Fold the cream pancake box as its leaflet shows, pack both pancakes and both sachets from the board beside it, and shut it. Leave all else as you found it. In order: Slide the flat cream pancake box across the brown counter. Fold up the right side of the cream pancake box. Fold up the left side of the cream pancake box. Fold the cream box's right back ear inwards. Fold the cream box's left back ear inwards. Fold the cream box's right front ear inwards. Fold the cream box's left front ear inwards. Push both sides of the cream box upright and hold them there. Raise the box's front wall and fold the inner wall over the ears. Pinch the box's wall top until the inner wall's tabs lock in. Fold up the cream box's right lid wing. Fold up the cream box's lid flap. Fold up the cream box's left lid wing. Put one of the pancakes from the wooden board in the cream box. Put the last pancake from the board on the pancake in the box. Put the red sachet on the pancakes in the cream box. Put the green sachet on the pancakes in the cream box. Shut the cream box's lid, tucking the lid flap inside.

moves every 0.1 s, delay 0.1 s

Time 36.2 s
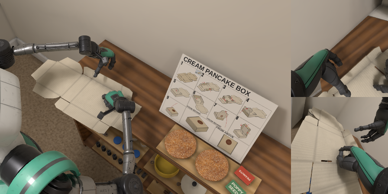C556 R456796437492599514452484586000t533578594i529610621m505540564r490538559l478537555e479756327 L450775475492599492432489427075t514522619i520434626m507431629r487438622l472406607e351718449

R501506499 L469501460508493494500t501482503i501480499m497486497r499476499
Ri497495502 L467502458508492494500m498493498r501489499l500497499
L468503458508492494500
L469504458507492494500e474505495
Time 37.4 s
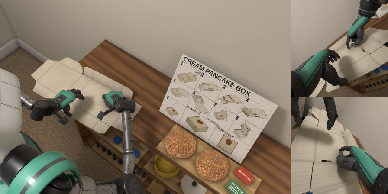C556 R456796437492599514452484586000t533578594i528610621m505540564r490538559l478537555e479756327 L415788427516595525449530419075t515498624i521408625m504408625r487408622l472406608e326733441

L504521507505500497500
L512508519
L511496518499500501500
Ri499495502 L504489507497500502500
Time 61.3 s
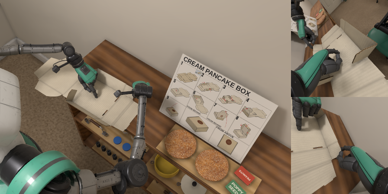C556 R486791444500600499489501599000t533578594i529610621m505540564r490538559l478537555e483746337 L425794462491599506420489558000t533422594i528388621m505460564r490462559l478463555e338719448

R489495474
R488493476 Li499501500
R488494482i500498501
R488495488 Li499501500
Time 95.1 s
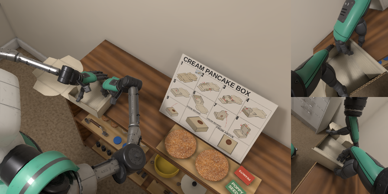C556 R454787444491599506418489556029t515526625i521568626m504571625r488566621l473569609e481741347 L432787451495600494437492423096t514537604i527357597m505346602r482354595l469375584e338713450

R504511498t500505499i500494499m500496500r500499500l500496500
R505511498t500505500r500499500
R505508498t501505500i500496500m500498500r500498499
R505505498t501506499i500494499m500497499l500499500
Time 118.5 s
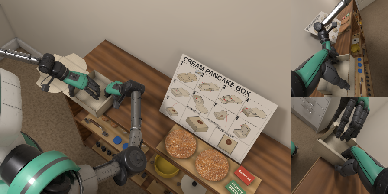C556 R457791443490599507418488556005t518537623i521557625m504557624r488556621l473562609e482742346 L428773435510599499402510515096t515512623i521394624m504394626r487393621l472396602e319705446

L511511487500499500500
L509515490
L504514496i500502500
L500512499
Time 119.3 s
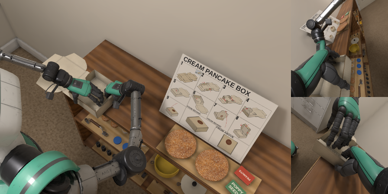C556 R457791443491599507418488556005t518537623i521557625m504557624r488556621l473562609e482742346 L431781431512599499402512515096t515512623i521399625m505393625r487393621l472396602e323709447

L496515503i499502500
L496518503m499501501
L496520503i499506500
L496522504i499509501
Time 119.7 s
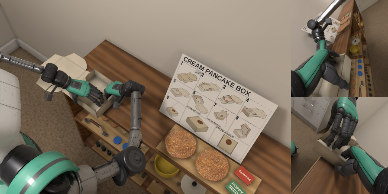C556 R457791443491599507418488556005t518537623i521557625m504557624r488556621l473562609e482742346 L430782431516599499403516515096t515512623i521397624m506388623r487393621l472396602e321710447

L495524505i499514503
Li499511503
L496522505i499510503
hold
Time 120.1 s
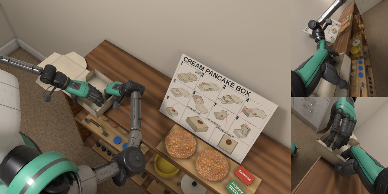C556 R457791443491599507418488556005t517537623i521557625m504557624r488556621l473562609e482742346 L430783431519598498403519516096t515512623i522394623m507385623r487393621l472396602e320711446

Li498512503
hold
hold
Rt502507498i500496499m500499500r500498499 L498512503
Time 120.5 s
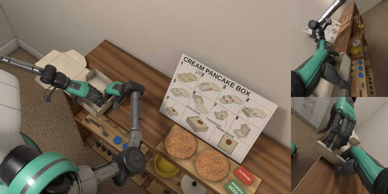C556 R457791443491599507418488556006t517537623i521557625m504557624r488555621l473562609e482742346 L430784431520598498403520516096t515512623i522393623m507384622r487393621l472396602e321711446

Rt501502500i500499500m500499500r500499500 L500503502
R499502501t500499500i500501500m500501500r500501500 L502490501500498510500
Rt500499500i500501500m500502500r500501500l500502500 L501478501500498508500
R500500500t500498500i500502500m500503500r500502500l500503500 L496471505500494506500i499507502e496486499
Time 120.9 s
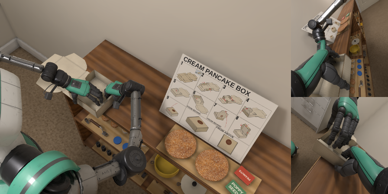C556 R457792443490599507418488556008t518535624i521559626m504558624r488557621l473563609e482743346 L430779432512599498402513514096t515512623i520405626m504393625r487393621l472396602e321709447

R500498500t500498500i500503500m500503500r500503500l500503500 L488473512500490504500i499503501e488485496
R499497499t499494500i500507500m500506500r500508500l500506500 L482482517500486503500
R499498500t498494500i500507499m500506500r500509500 L481490520499483504500
R500497501t498494501i500505500m500505501 L482492521499482504500
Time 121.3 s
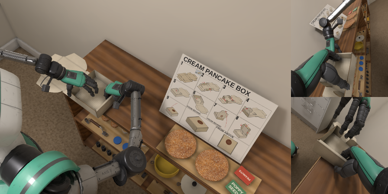C556 R456791443490599507418488556020t517530624i521565625m504564624r488564621l473569609e482742346 L424770439508600499400508494096t515512623i519407627m504393625r487393621l472396602e314705444

R500497500 L481493521500482504500
R500493499t499498500r500501500 L481494521500482503500
R500487500m500501500r500501500 L481494521499482503500
R500480500 L482495523499483503500
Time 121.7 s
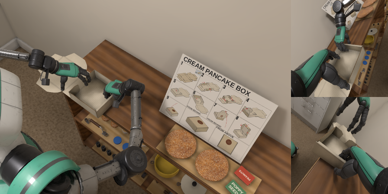C556 R457788443490599507418488556026t515527624i521567626m504567625r488567621l473570609e483741346 L416767448503600500406503467096t515512623i519407627m504393625r487393621l472396602e308704441

R500474500 L484496527500484503500
R498469500 L486499536500486502500
R493466500500501500500 L488501546500489501500
R483471500500505501500 L490504551500490501500
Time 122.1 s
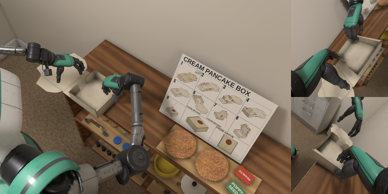C556 R456777443490599507418488556026t515526624i521567626m504567625r488568621l473570609e485739346 L410767461500600500414500450096t515512623i519407627m504393625r487393621l472396602e306704440

R474478500500510501500e505496495 L491504551500490500500e507497504
R467488499500513501500 L490504551500490500500
R463494498500514500500 L490503551500490500500
R462499498500514500500 L490505551500490500500
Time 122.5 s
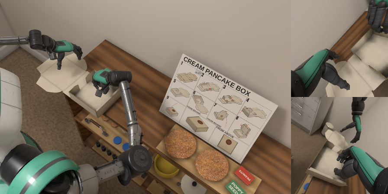C556 R442769443491599508430488570026t515526624i521567626m504567625r488568621l473570609e486738344 L406769486499600499423499436096t515512623i519407627m504393625r487393621l472396602e310703442

R462498499501513501500 L491504551500490500500
R462499499501513501500 L491504551501490501500
R464499498501513501500 L492503547501491500500
R478498499 L495502529501494500500
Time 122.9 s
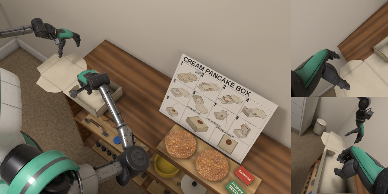C556 R426768443492599511445486583026t515526624i521567626m504567625r488568621l473570609e483741345 L402771508499600498433498426096t515512623i519407627m504393625r487393621l472396602e317704445

R492499499 L498501510
R499500500500501500500
hold
hold
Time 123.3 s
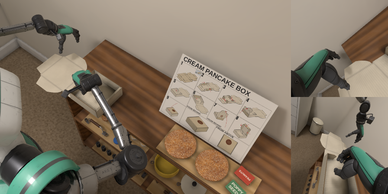C556 R424768443493599512447486584026t515526624i521567626m504567625r488568621l473570609e483741346 L402771510499600499435499424096t515512623i519407627m504393625r487393621l472396602e318705446

hold
hold
R501500499
hold
hold
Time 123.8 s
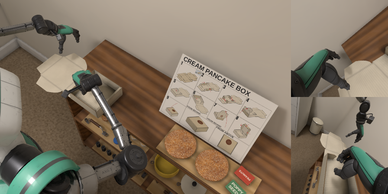C556 R424768442493599512447486584026t515526624i521567626m504567625r488568621l473570609e483741345 L402771510499600499435499424096t515512623i519407627m504393625r487393621l472396602e318705446

hold
R500500499t504502501i500505500m500501500
Rt528515497i501525500m499513504r499505502l499501501
Rt547534485i503546493m499540503r498523503l496510500
Rt545550468i505561477m500567489r496553493l493524496
Rt518557458i504545477m501561479r496564478l490540485
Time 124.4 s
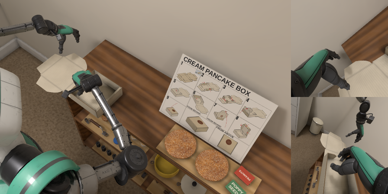C556 R424768442493599512447486584037t555549617i523604623m503596630r486584625l470576609e483741345 L402771510499600499435499424096t515512623i519407627m504393625r487393621l472396602e318705446

Rt494546464m501541476l492537481
Rt486526479i501509492r499519486l496523485
Rt491508495i501503497m500506495
Rt497497506i501494505m500476516r501491507l500501500
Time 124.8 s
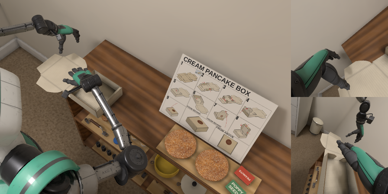C556 R424768442493599512447486584028t559602574i526640601m504650605r483639603l461618590e483741345 L402771510499600499435499424096t515512623i519407627m504393625r487393621l472396602e318705446

Rt494488514i502482515m501420517r503448519l502476513
Rt485483516i502477516m501395477r506407494l511434507
Rt477482513i502483511m501424440r506415453l516423474
Rt482487507i501490505r503456440l511450452
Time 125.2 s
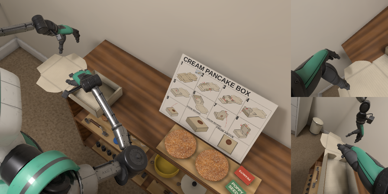C556 R424768442493599512447486584000t547588591i529620617m505550604r488560611l470568603e483741345 L402771510499600499434499424096t515512623i519407627m504393625r487393621l472396602e318705446

Rt491493502i500492504l507486463
Rm500501494l502501484
Rt499498500r500500496l501501495
Rt500499500i500499500l501500498 Lt499508497i502510501m500513501r500509501l500505503
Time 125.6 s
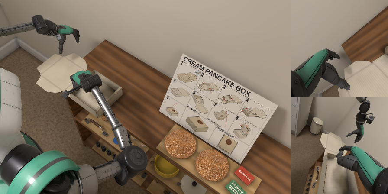C556 R424768442493599512447486584000t533579595i529611621m505540565r490537560l478537558e483741345 L402771510499600499434499424096t515512623i519407627m504393625r487393621l472396602e318705446

Rt500499500l500500499 Lt498516493i503517501m499517501r499517503
Rl500500499 Li503516500m499515501r497517502
Li501514500m498510503r497517501
Li500512499m499509502r499516500
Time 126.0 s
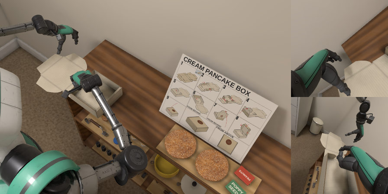C556 R424768442493599512447486584000t533578595i529609621m505540564r490537558l478538555e483741345 L402771510499600499434499424093t514525617i522425628m503410627r485411624l472400605e318705446

Li499511499m500510502r500514500
Li499512498m501512500r501512500l501500500
Li499511498m501512500r501512499
Li499510498m500512499r502512499
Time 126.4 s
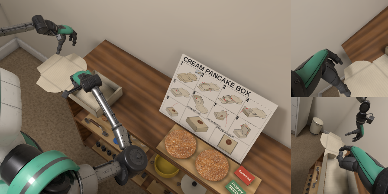C556 R424768442493599512447486584000t533578595i529609621m505540564r490537558l478538555e483741345 L402771510499600499435499424079t513526617i521440626m503424629r486429624l471401605e318705446

Lm500512498r502512498
Lm501512498r501509498
Lm501512497
hold
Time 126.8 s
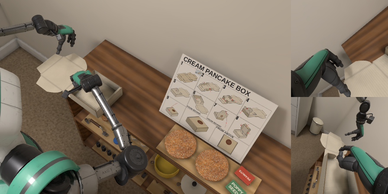C556 R424768442493599512447486584000t533578595i529609621m505540564r490537558l478538555e483741345 L402771510499600499435499424069t513526617i520447624m503437627r488442622l472401605e318705446

R495503510500501500500 L503511504
R485509527500503500500 L509530511e520507507
R478514539500505500500 L513544516501500499500e528512509
R477515543500506500500 L514545517
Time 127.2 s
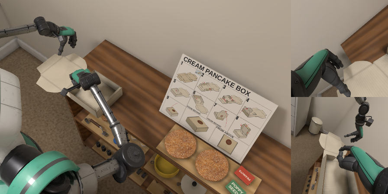C556 R420771450493599512450486585000t533578595i529609621m505540564r490537558l478538555e476741353 L405779513499600499434499425065t513526617i520448624m504445625r487443621l472401605e325708448

R477516542500506500500 L510534512
R477518540501506499500e466489530 L505514505
R480526533501506499500e473483526 L501502501
R487534523e481484519
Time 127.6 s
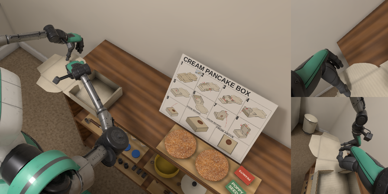C556 R411779468494599511457487589000t533578595i529610621m505540564r490537558l478538555e462737367 L408791517500600500434499425065t513526617i520448624m504445625r487443621l472401605e332712449

R495538513e488490511
R500535505e493496505
R502528501e494502501 L500499500
R501521499e494506499
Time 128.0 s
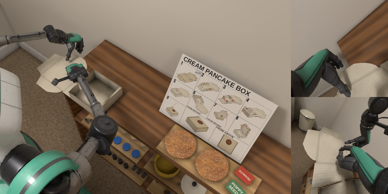C556 R409794472495599511459487590000t533578595i529610621m505540564r490537558l478538555e457735370 L408791517500600500434500424065t513526617i520448624m504445625r487443621l472401605e331712449

R500514499e495505499
hold
R501509500i500498501
Ri500498501
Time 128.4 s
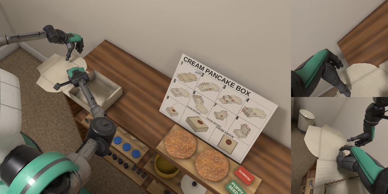C556 R409797472493599514459484590000t533578595i529612620m505540564r490537558l478538555e457736370 L408790517500600500434500424065t513526617i520448624m504445625r487443621l472401605e332712449

hold
Ri500497502
hold
Ri500496502 L500500502
Ri499494503
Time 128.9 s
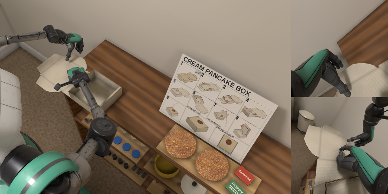C556 R408797473492599515459483590000t533578595i529613620m505540564r490537558l478538555e457736369 L408790517500600500434500424065t513527617i520448624m504445625r487443621l472401605e332712449

hold
R501508499497501498500i499494503
R501508499i500493502
L500503501
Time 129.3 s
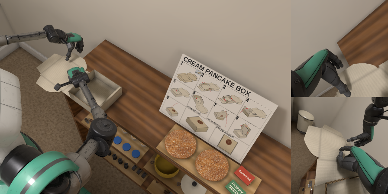C556 R408797473492598515460483590000t533578595i529612621m505540564r490537558l478538555e457736369 L408790517500600500434500424065t513527617i520448624m504445625r487443621l472401605e332712449

L499512502
Ri499493503 L498521503
L497522503
Ri499492503 L497518500
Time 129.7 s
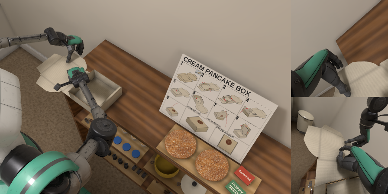C556 R408797473492598515460483590000t533578595i529612621m505540564r490537558l478538555e457736369 L407797518500600500434500424066t513528616i520448624m504445625r487443621l472401605e334715449

L491512491
L484510483
Ri499491503 L486505487t503501499
Ri497491503 L492500494t504503498i500508497m500503499
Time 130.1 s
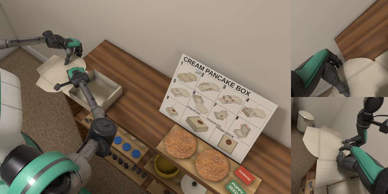C556 R408797473492598515459483590000t533578595i532610621m505540564r490537558l478538555e457736369 L404797514499600500435499424068t512525617i521442626m504443626r487443621l472401605e329714448

L497496497t503505497i500513495m500506498
Ri496493503 L498492497t497502498m501510497r500501500
L497489496t497500500m501512495
Ri495494503 L496489494t499499501m501513494
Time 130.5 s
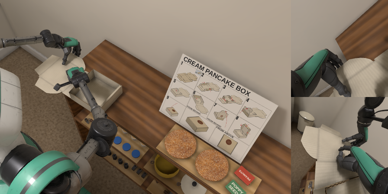C556 R408797473491598516459482589000t533578595i532608622m505540564r490537558l478538555e457736369 L403793514500600501435500424070t512529614i522443626m504445626r487444621l472401605e326712448

L496489493499501500500m501513493e492491499
L495490493t502499501m500506496
Ri494494502 L495491494499500500500m500494503
L494494494499500501500m499491504
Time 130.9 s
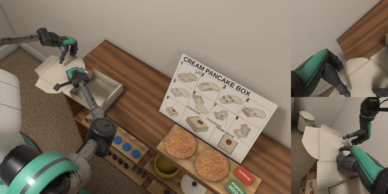C556 R408797472492598515459483590000t533578595i530610621m505540564r490537558l478538555e457736369 L401789510500600500434500425058t513528616i521455621m504454621r487444621l472401605e321709447

Ri494494502 L494494493499500501500m500492504
Ri494493502 L494496492
L493498492m500498501
L493499492
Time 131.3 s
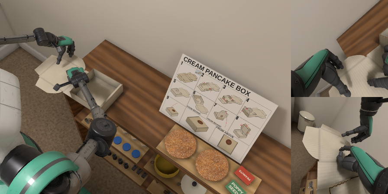C556 R407797472492598515459483589000t533578595i528611621m505540564r490537558l478538555e457736369 L398786507499600499434499425062t514527616i521455621m504446625r487444621l472401605e317708445

Ri496492503 L493501492
L493503492
L494505492
L494506492
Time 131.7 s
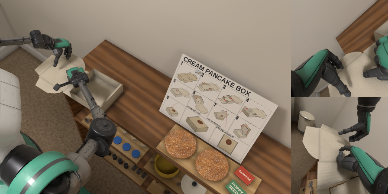C556 R407797472492598515459483589000t533578595i528611621m505540564r490537558l478538555e457736369 L395787503499600499434499425062t514527616i521455621m504446625r487444621l472401605e313708443

L494507492
Ri496491503 L494508494
L495510495
L496511495
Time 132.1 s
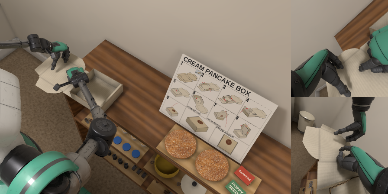C556 R407797472492598515459483589000t533578595i528611621m505540564r490537558l478538555e457736369 L392790500499600499434499425062t514527616i521455621m504446625r487444621l472401605e310709442

L497512497
L499512499
L500508500
Ri496491503
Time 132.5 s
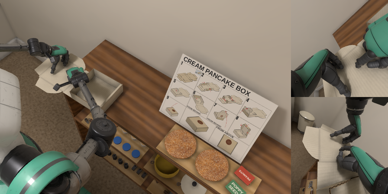C556 R407797473492598515459483589000t533578595i528610621m505540564r490537558l478538555e457736369 L392794498499600499434499425062t514527616i521455621m504446625r487444621l472401605e310710442

hold
hold
Ri497490504 Lm499499501
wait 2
Ri496491503 L500500503
Ri496492503 L504490507m501499501
L509479512m501499500
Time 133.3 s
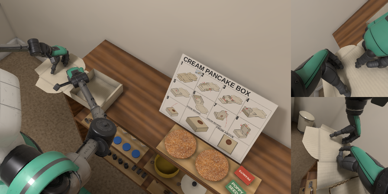C556 R407797473492598515459483589000t533578595i529610622m505540564r490537558l478538555e457736369 L391794498499600499434499425062t514527616i521455621m503446626r487444621l472401605e310710442

Ri496491503 L512481516
Ri496491502 L513489518m500501499
L514497518e517498508
L513499517e518498508
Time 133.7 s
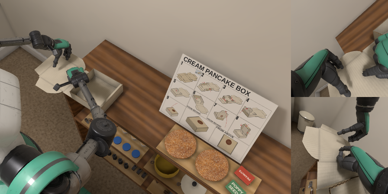C556 R407797473492598515459483589000t533578595i529610621m505540564r490537558l478538555e457736369 L397786505499600499434499425062t514527616i521455621m504445625r487444621l472401605e316708445

L511485514e511495505
L508471511
L504477507
hold
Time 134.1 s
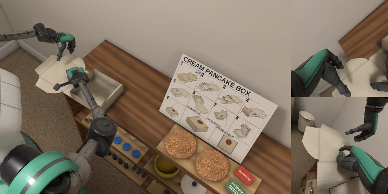C556 R407797473492598515459483589000t533578595i529610621m505540564r490537558l478538555e457736369 L401780510499600499434499425062t514527616i521455621m504446625r487444621l472401605e319707446

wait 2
Ri496490504
hold
L501502501
hold
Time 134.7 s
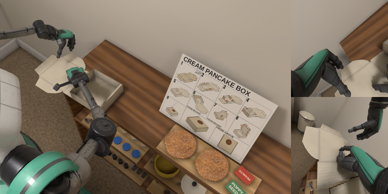C556 R407797473492598515459483589000t533578595i529610622m505540564r490537558l478538555e457736369 L401778510499600499434499425062t514527616i521455621m504446625r487444621l472401605e319706446

hold
hold
L504512511495498504500
L508523521490497508500
Ri496491503 L511527524488496510500
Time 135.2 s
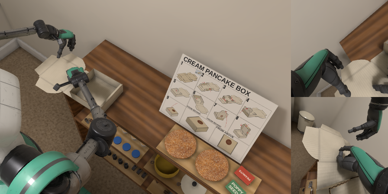C556 R407797473492598515459483590000t533578595i529610622m505540564r490537558l478538555e457736369 L402782513495600494436492424062t514527616i521455621m504446625r487444621l472401605e328708449

L510527522488496509500
L507528515492497506500
Ri496491502 L503530508496499504500
L501526505
